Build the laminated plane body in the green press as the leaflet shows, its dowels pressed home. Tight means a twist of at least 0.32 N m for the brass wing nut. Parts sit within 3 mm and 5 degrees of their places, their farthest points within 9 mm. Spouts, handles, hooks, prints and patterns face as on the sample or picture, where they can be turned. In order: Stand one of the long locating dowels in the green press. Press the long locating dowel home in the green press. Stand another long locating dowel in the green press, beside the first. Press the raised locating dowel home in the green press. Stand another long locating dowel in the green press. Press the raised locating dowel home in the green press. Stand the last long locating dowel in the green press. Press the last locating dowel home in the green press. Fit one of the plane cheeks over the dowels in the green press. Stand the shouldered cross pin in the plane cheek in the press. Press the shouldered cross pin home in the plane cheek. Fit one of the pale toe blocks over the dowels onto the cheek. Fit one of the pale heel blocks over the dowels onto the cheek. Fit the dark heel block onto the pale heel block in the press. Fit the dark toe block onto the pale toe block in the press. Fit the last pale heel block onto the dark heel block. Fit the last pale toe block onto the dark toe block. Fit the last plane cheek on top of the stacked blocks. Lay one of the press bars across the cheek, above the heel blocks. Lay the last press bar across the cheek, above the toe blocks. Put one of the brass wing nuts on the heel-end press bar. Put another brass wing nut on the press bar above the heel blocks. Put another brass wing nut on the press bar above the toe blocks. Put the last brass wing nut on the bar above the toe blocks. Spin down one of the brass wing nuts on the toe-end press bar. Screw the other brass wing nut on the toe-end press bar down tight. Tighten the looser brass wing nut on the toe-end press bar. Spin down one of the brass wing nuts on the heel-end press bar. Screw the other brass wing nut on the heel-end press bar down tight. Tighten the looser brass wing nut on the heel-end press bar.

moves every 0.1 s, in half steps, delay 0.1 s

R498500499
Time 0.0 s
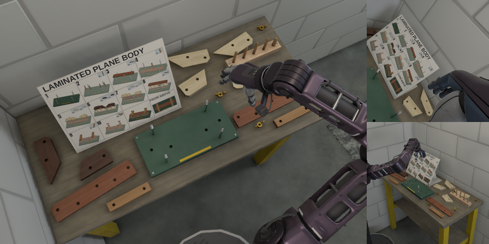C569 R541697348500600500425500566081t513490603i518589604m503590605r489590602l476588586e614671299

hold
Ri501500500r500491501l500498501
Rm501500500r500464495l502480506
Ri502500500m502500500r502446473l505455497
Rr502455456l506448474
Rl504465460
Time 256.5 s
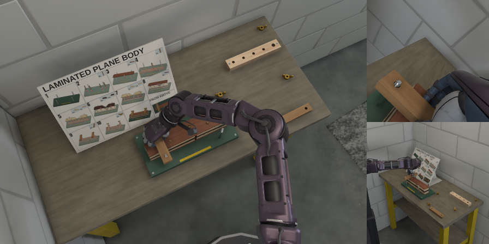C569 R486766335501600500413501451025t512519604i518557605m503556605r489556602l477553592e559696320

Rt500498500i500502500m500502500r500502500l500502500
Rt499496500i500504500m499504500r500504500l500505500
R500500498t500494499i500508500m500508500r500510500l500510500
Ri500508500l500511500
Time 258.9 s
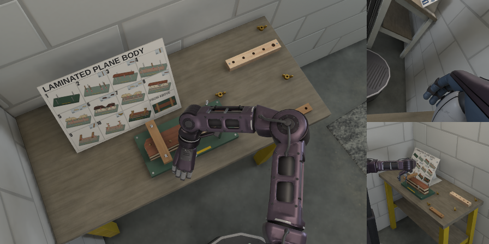C569 R512763312500600500484500401040t513513604i518565605m503566605r489566602l477567592e571693319

R538520462500460500500
R538520462500460500500
R538522462500460500500
R540522462500460500500e488486501
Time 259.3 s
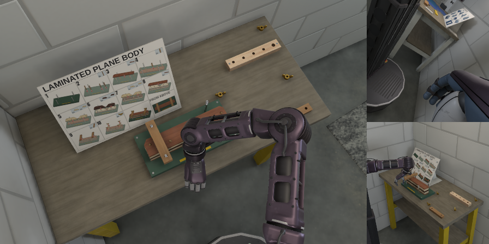C569 R520768305500600500512501401040t513513604i518565605m503566605r489566602l477567592e570690319

R540522462500460498500e484484502
R538522462500460498500
R538520462500460500500
R538520462500462500500
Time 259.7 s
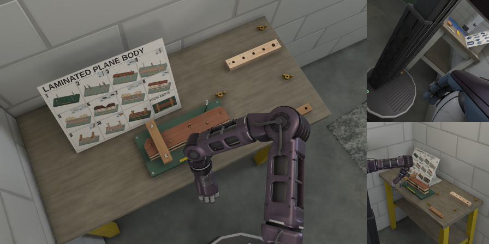C569 R529773297500600500540500408040t513513604i518565605m503566605r489566602l477567592e568688319

R538520462500462500500
R538522462500462500500
R535518465500464498500
R525514474500472498500
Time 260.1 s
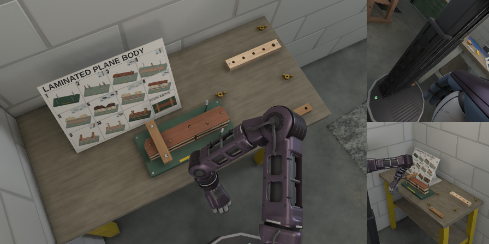C569 R537777290500600500564501423040t513513604i518565605m503566605r489566602l477567592e565688320

R516508482500484500500
R508504490500494500500
R501500496500498500500
hold
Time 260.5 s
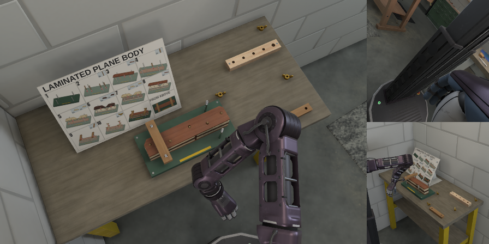C569 R541779286500600500574500432040t513513604i518565605m503566605r489566602l477567592e562688320

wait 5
R498500499
hold
hold
hold
B499498499
B496493495
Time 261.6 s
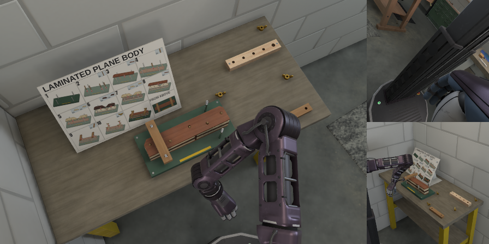C569 R541779286500600500574500433040t513513604i518565605m503566605r489566602l477567592e562688320

B491484489
B486475483
B481466477
B476459472
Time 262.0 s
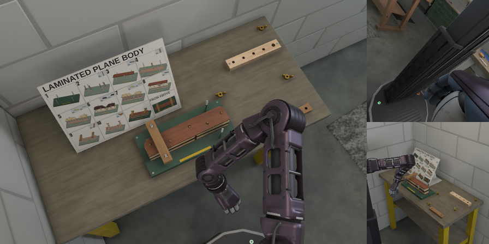C569 R545779293500600500572500431040t513513604i518565605m503566605r489566602l477567592e567688327

B473454468
B470449465
B468446462
B467444461
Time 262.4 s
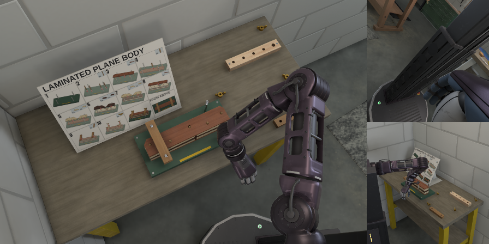C569 R561779318500600500565500424040t513513604i518565605m503566605r489566602l477567592e586688349

B467444461
B468446463
B469448464
B472452467
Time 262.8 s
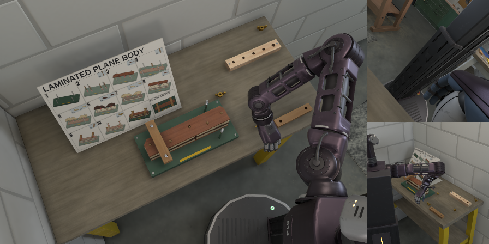C569 R583779346500600500556500417040t513513604i518565605m503566605r489566602l477567592e612688373

B475458471
B479465475
B484472481
B489480487
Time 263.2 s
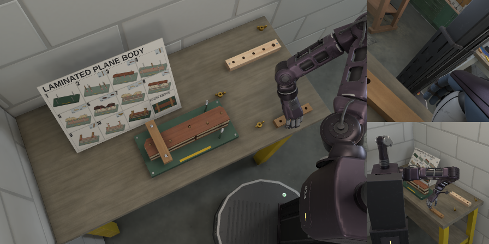C569 R604779365500600500548500412040t513513604i518565605m503566605r489566602l477567592e635688390

B494490493
hold
hold
hold
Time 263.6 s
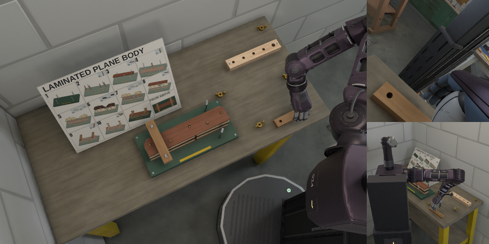C569 R610779370500600500546500411040t513513604i518565605m503566605r489566602l477567592e641688394

hold
hold
R500514500
R500526498
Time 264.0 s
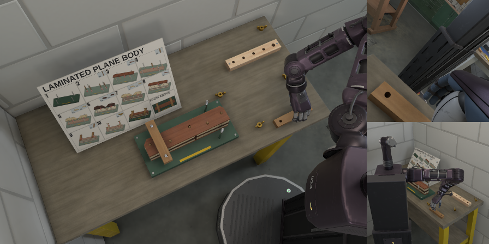C569 R609779370500600500546500411040t513513604i518565605m503566605r489566602l477567592e641688394

R500534498
R500536498
R500532498
R500524498
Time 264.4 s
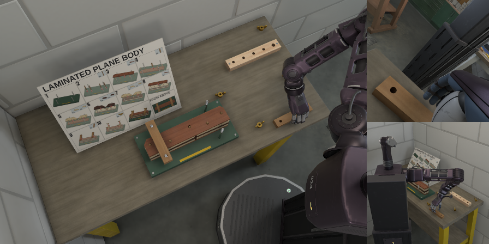C569 R610786370500600500546500411040t513513604i518565605m503566605r489566602l477567592e637691396

R500514498
hold
hold
Rt500505500i500495500m500495500r500495500l500496500
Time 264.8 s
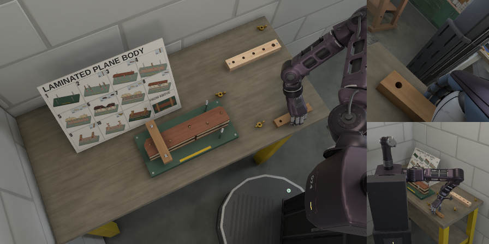C569 R610789370500600500546500411040t513513604i518565605m503566605r489566602l477567592e634692397

hold
Rm500495500r500495500
Rt500504500i500496500m500495500r500494500l500496500
Ri500496500m500495500r500494500l500496500
